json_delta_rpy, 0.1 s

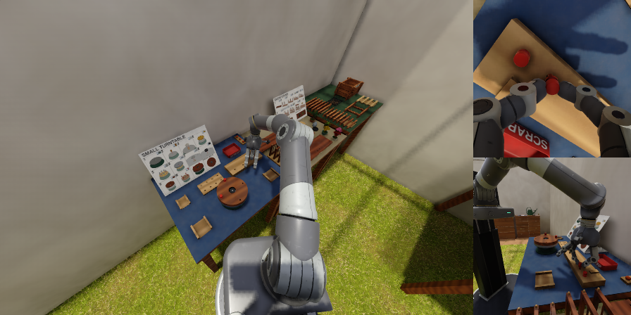R 755 -26 869, -5 2 -100, -96 28 5, 9, tips 0 -17 175, 30 114 166, 0 15 177, -30 114 166. Base. Camera 18 150 1702, 66 -6 -75, -9 -100 0

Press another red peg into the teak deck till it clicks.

{"arm": {"position": {"x": -6.6, "y": 2.5, "z": 11.7}, "grip": 0.00, "thumb": {"thumb_x": 0.0, "thumb_y": -4.0, "thumb_z": 2.0}, "index": {"index_x": 0.0, "index_y": -2.4, "index_z": 1.2}, "middle": {"middle_x": 0.0, "middle_y": 5.6, "middle_z": 3.5}, "ring": {"ring_x": 0.0, "ring_y": -2.4, "ring_z": 1.2}}}
